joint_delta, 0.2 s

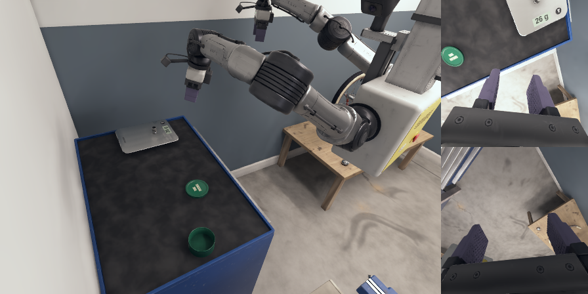R joints 122 -17 -115 19 -48 108 -13, 605 61 342, 0 1 -100, 76 -65 0, 94. L joints -8 123 10 99 114 -77 -121, 454 519 243, 17 11 -98, 71 -70 4, 45. Torso joints 403. Base. Camera -178 952 631, 57 -53 -62, -63 -77 7

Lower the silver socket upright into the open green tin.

R500500500499500500500500 L415501523454465568464500 B500500500
